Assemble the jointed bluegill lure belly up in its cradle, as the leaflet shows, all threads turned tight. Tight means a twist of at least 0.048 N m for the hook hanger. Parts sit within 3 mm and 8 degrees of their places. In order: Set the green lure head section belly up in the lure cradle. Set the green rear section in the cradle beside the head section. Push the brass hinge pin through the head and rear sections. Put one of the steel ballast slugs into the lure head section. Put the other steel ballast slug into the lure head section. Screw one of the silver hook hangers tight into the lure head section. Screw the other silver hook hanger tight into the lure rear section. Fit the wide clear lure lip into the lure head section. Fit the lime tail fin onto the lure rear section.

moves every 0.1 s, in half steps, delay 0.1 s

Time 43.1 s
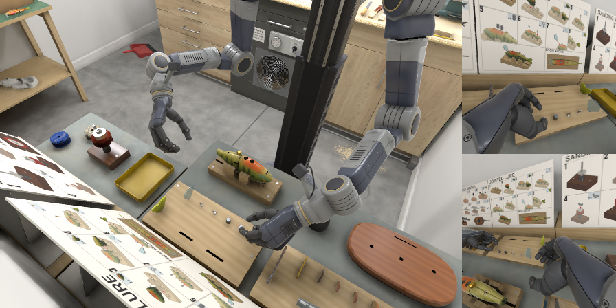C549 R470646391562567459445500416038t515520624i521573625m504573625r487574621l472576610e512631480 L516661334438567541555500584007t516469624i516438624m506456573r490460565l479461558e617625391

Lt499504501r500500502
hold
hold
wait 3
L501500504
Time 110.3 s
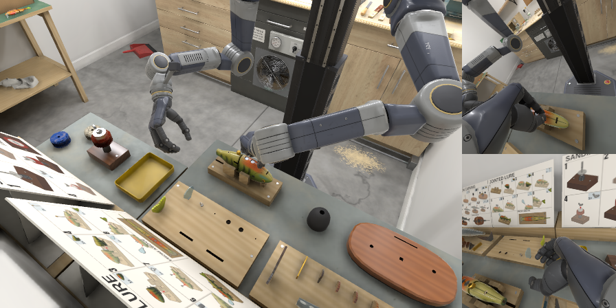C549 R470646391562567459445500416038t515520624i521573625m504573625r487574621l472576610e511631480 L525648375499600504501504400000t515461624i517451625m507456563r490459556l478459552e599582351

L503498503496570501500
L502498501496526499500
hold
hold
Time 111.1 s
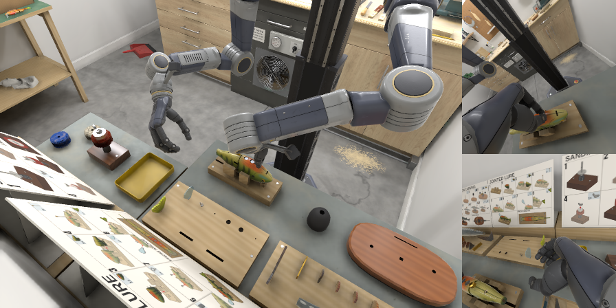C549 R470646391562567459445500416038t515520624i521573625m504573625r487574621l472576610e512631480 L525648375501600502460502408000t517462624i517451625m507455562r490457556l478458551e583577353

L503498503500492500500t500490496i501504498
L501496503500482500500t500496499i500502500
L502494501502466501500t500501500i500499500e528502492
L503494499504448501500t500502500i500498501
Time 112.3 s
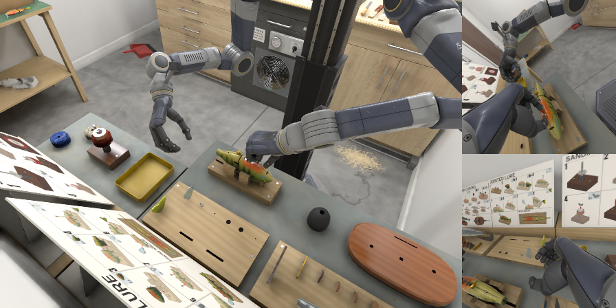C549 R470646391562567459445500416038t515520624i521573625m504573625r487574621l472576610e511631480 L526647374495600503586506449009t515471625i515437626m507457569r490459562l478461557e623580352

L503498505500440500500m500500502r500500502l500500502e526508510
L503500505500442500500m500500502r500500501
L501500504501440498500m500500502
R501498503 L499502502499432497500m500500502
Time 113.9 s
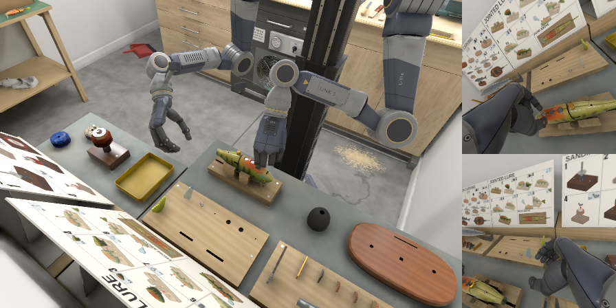C549 R470646391562567459445500416038t515520624i521573625m504573625r487574621l472576610e511631480 L526648375500600500527500596006t515468625i515438625m506457574r490460566l478461559e606619380

L501500503500502500500t500494500i501504500
L501500503500504500500t500494500i501505500
L502500501500504500500t500495500
L502498501500508500500t500495500i500505500
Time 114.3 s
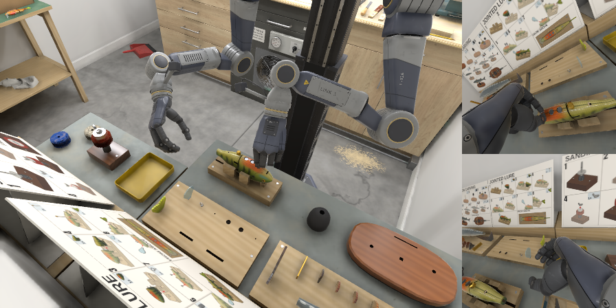C549 R470646391562567459445500416038t515520624i521573625m504573625r487574621l472576610e511631480 L526648375500600500529500596000t515461625i516444626m506457574r490460566l478461559e606619380

L501498503500516500500i500505500
L502498501500524500500t500494498i500505498e525490487
L502498501499544502500t501489495i502510495m501500497r500500497l501499498
L502500501499562502500t501484493i503514493e561472471
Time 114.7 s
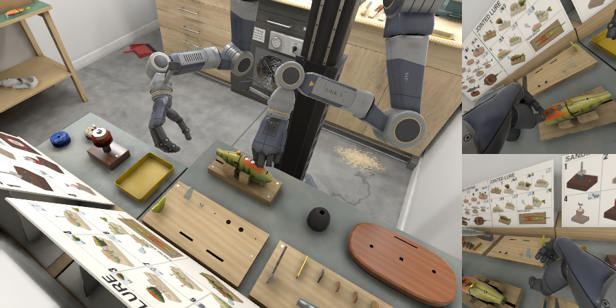C549 R470646391562567459445500416038t515520624i521573625m504573625r487574621l472576610e511631480 L526648375500600500543500590000t516459625i516446626m506457574r490460566l479461559e609618379

L504498501497570503500t500486494m500500497r500500497l501500497
L504496501497572503500i502513495m500500497r500500497l500500498
L502496501499572504500t496488495m500500497r500500497l500500498e558436453
L502498501498572506500t495488495m500500497r500500497l500500498
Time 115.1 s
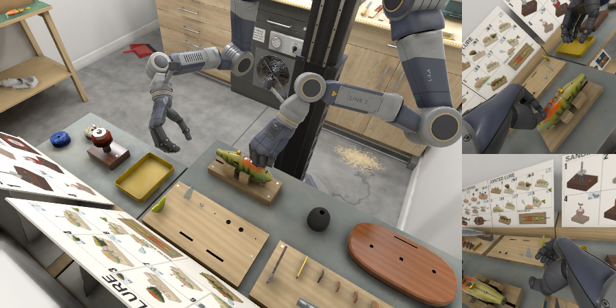C549 R470646391562567459445500416038t515520624i521573625m504573625r487574621l472576610e511631480 L526648374499600498583502556000t520456624i516447625m506457570r490460562l479461556e623611372

L502498501499572504500
L502498501501566504500t493489496m500500497r500500497l500499498
L500496500501542504500t496488495m500500497l500499498e504432459
L499496502
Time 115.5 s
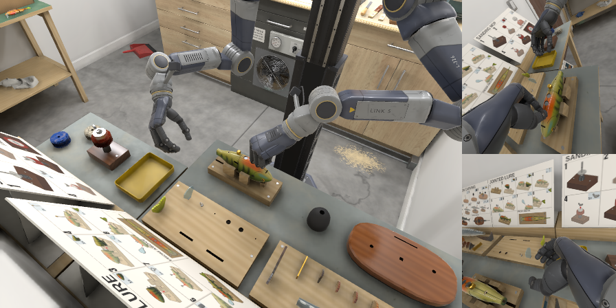C549 R470646391562567459445500416038t515520624i521573625m504573625r487574621l472576610e511631480 L526648374495600499599505511000t522456624i516446625m506457567r490460559l479460554e631593360

Lm500499497r500499498l500499498
hold
hold
Lm500499499r499498499l500499499
hold
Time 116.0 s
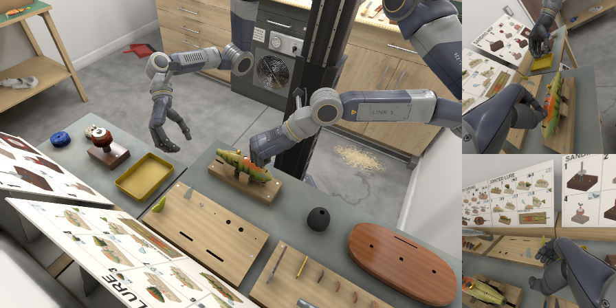C549 R470646391562567459445500416038t515520624i521573625m504573625r487574621l472576610e511631480 L526648374494600499600506508000t523455623i516446625m506455563r490459556l478458551e631590358

L499496504
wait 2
L501498503
hold
L501498503500508500500
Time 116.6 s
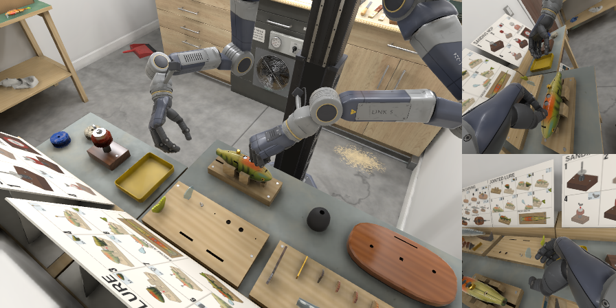C549 R470646391562567459445500416038t515520624i521573625m504573625r487574621l472576610e511631480 L525648374494600499600506508000t523455623i516447625m506455563r490457556l478458551e630590358

L501498503500522500500
L501498503500530500500
L501498503499532502500
L499498502501526503500
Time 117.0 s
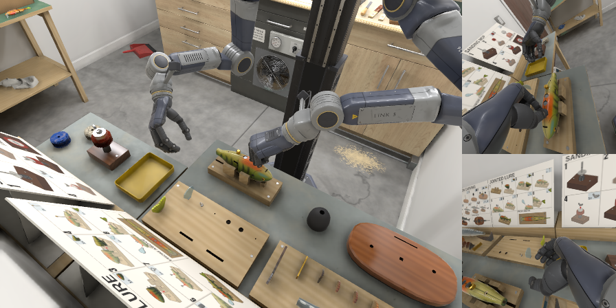C549 R470646391562567459445500416038t515520624i521573625m504573625r487574621l472576610e511631480 L525648374494600500599506489000t525454623i516447625m506455563r490457556l478458551e628581354

hold
L501498503
hold
hold
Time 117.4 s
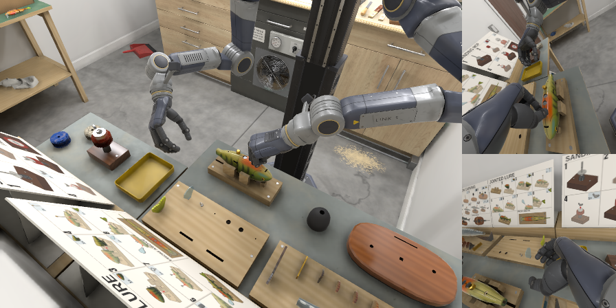C549 R470646391562567459445500416038t515520624i521573625m504573625r487574621l472576610e512631480 L525648374493600501598507484000t525453622i517448625m506455563r490457556l478458551e628578352

hold
L502498507500486500500t494494498i502510496m500500501r500500501l500501501
L503500509499470497500t493502500i501502498m500500502r500500503l501502503
L502500507499456497500t491512501i499494500m500501506r500502508l501502506
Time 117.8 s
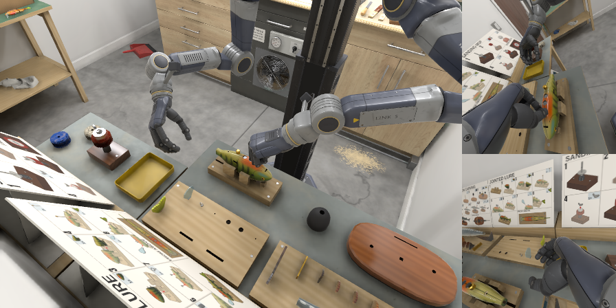C549 R470646391562567459445500416038t515520624i521573625m504573625r487574621l472576610e512631480 L525648374494600501599506491000t525453623i517448625m506455563r490458556l478458551e628580353

L502500507501446498500t491514502i499491501m500501506r500501506l501502507
L500498506501430496500t490513501i499491501r500501503e487598555
L499498504502414494500i499492501m500500502r500500502
L496498499502402494500t498503500m500500502r500500502l500500502e435598561
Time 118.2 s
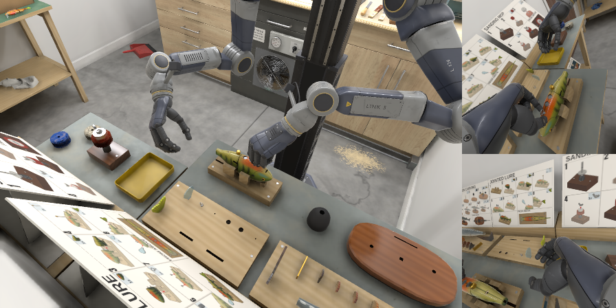C549 R470646391562567459445500416038t515520624i521573625m504573625r487574621l472576610e511631480 L526648375496600499593504536005t515468624i516439625m507456569r490459563l479461558e630597363

L498500499502404494500t501500500i500499500m500500502
L502500501499438496500t501499500i500501500m500500502r500500502
Li500502500m500500502
Lr500501501
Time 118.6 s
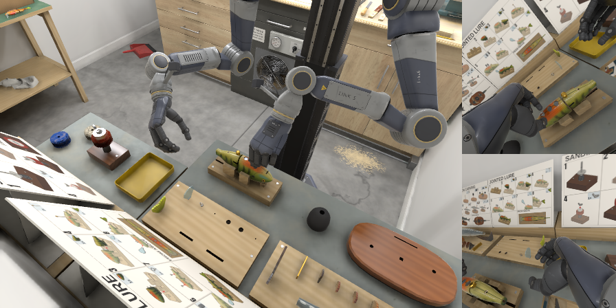C549 R470646391562567459445500416038t515520624i521573625m504573625r487574621l472576610e511631480 L525648375500600499561501579007t515469624i516437625m507456572r490459565l478461560e617614374

L504500501500500500500m500500502
Lt500496500i500504500m500501502
Li500505500
Lt500496500
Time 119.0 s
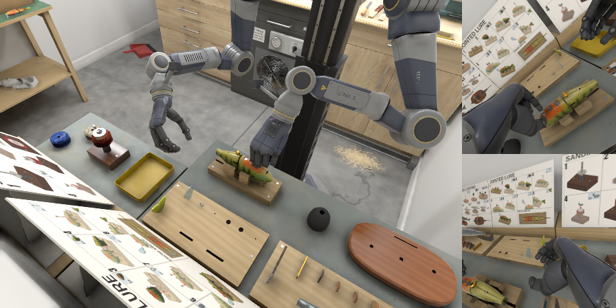C549 R470646391562567459445500416038t515520624i521573625m504573625r487574621l472576610e511631480 L526648375500600500561501579002t515466624i516441626m507457574r490460566l478461560e616614374

L499498502500502500500t500496500i501505500
L502498501500504500500t500496500i501505500
L502500501500504500500t500496500i501505500
L502500501499506502500t500496500i500505500
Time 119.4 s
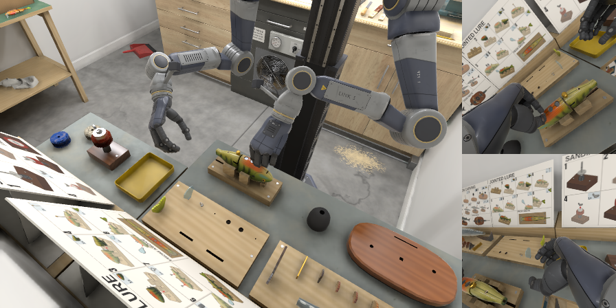C549 R470646391562567459445500416038t515520624i521573625m504573625r487574621l472576610e511631480 L526648375500600500563500578000t515462624i516445626m507457574r490460566l478461560e616614374

L502500501497514501500t500499500i500501500
L503498503497526501500t500495498i501506497m500500499r500500499l501500499
L504498501499546502500t501490496i502511496m500500497r500500497l501500497e541462469
L502498501499564504500t501485494i502514494
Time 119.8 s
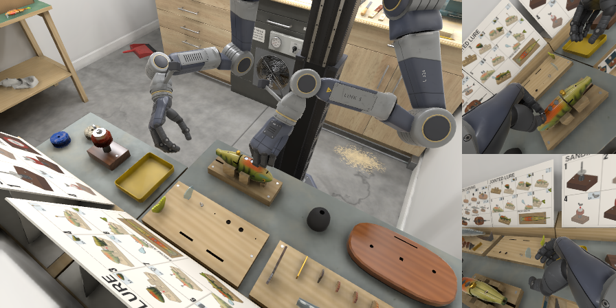C549 R470646391562567459445500416038t515520624i521573625m504573625r487574621l472576610e511631480 L525648375499600498574502567000t515461624i516448626m507457574r490460566l479461560e620612372

L504498501499572504500i502513494m500500497r500500497
L503498503499574504500m500500497r500500497l501500497e536410444
L503498505501574504500t496487495m500500497
L501498503501570504500m500500497r500500497
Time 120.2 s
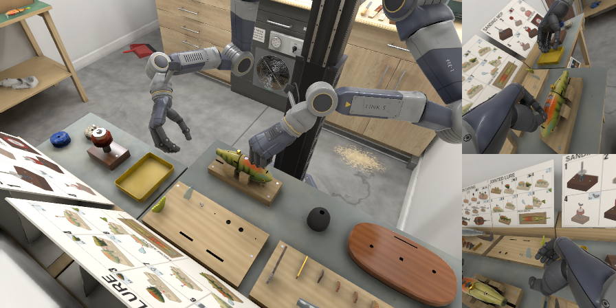C549 R470646391562567459445500416038t515520624i521573625m504573625r487574621l472576610e511631480 L526648374496600498598504520000t520459624i516447626m507457570r490460562l479461556e629597362

L497496501501544504500t493490496i503515494m500500497r500499497l500500498
hold
Lt495489496m500500497r500499497l500500498
hold
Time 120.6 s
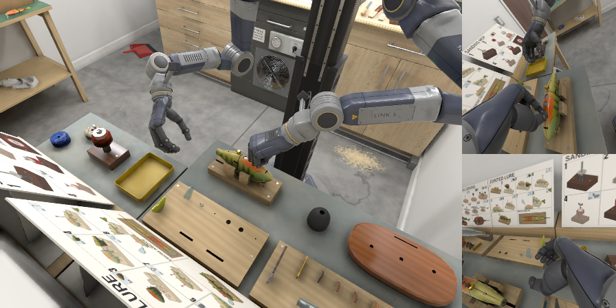C549 R470646391562567459445500416038t515520624i521573625m504573625r487574621l472576610e511631480 L525648374494600500600506494000t522459623i517446626m507457567r490459559l479461554e629582354

hold
Lm500499498r500499499l500499499
Lt495490496
L501498503500502500500t494496498i501508496m500500501r500499501l500500501e495488494
Lt492507500i499495499m500500506r500502503l500501503
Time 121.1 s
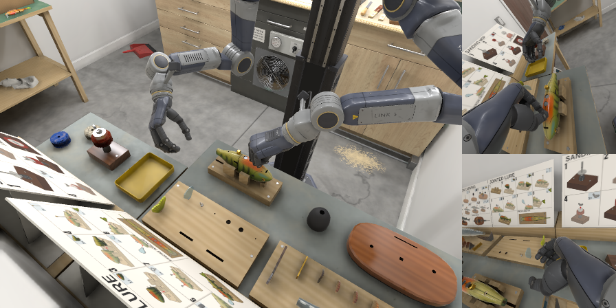C549 R470646391562567459445500416038t515520624i521573625m504573625r487574621l472576610e512631480 L525648374494600500600506494000t523458623i517447626m507456564r490459557l479460552e629582354

Lt492516501i498484500m500501509r500501506l500501507
L501496503500498500500t492517501i498484500
L501492503500490500500t496514501i499486500m499500505r500500503
L501488503500478500500t499505500i500495500r500500502
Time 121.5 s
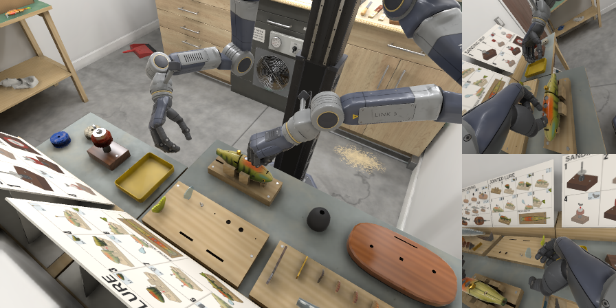C549 R470646391562567459445500416038t515520624i521573625m504573625r487574621l472576610e512631480 L525648374494600500600506494010t516471624i515435625m507457572r490460562l478461558e628581354

L501482504501468498500i500499500r500500502l501500501
L501478504499462497500
L497476503499460497500i500501500r500500502
L492478500501458498500
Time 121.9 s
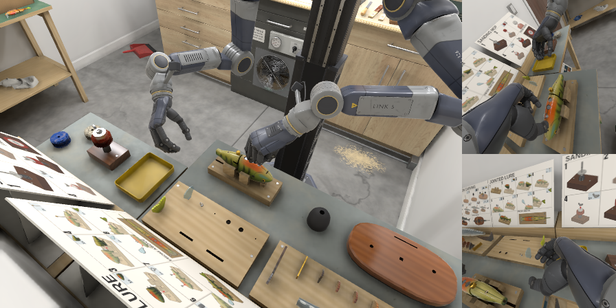C549 R470646391562567459445500416038t515520624i521573625m504573625r487574621l472576610e511631480 L526644375495600499599505516018t515476624i515430625m506456574r490460564l479461559e630590358

L468486494501456498500
L441494488501452498500e405538502
L424500487501448496500e382528501
L417502485501448496500e374518507
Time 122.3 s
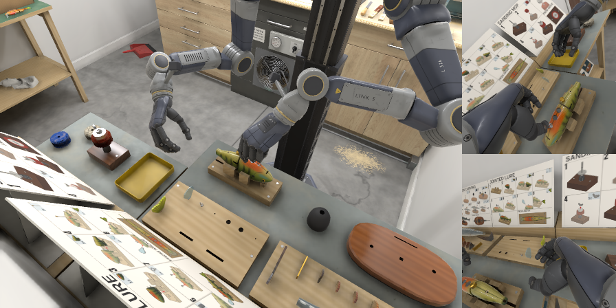C549 R470646391562567459445500416038t515520624i521573625m504573625r487574621l472576610e511631480 L519641373497600499588503548018t515476624i515430625m506456574r490460566l479461560e618599360

L412510479501450496500e375508512
L412520473501452498500e382498516
L422540461500464500500e409494518
L436558451498480499500
